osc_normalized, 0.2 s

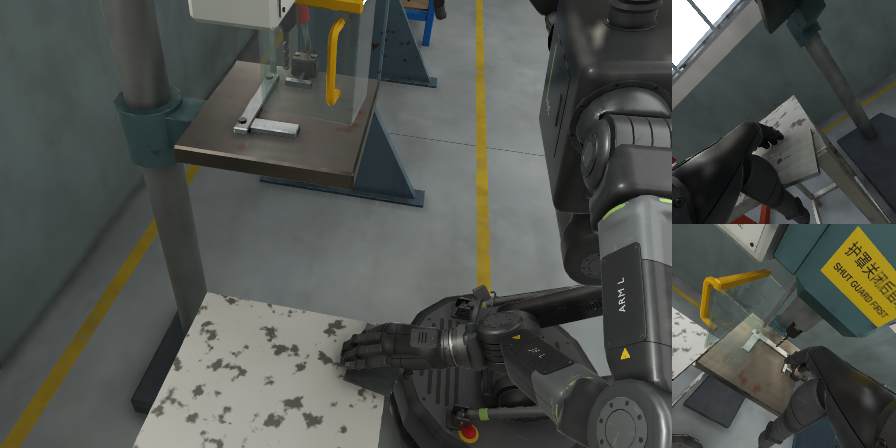R 369 -10 1120, 0 0 -100, 100 0 0, 96, tips 15 -12 123, 21 106 124, 4 106 125, -13 107 122, -28 104 102. L 315 301 643, 41 0 -91, -91 -1 -41, 96, tips 15 12 123, 21 -106 124, 4 -106 126, -13 -106 122, -28 -104 103. Camera 327 809 1420, 11 -72 -68, -98 -19 5

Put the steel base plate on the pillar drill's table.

[0.000, 0.000, 0.000, 0.000, 0.000, 0.000, -1.00, 0.000, 0.000, 0.000, 0.000, 0.000, 0.000, 0.000, 0.000, 0.000, 0.000, 0.000, 0.000, 0.000, 0.000, 0.000, -0.037, -0.003, -0.009, -0.009, -0.023, -0.001, -1.00, 0.000, 0.000, 0.000, 0.000, 0.000, 0.000, 0.000, 0.000, 0.000, 0.000, 0.000, 0.000, 0.000, 0.000, 0.000]
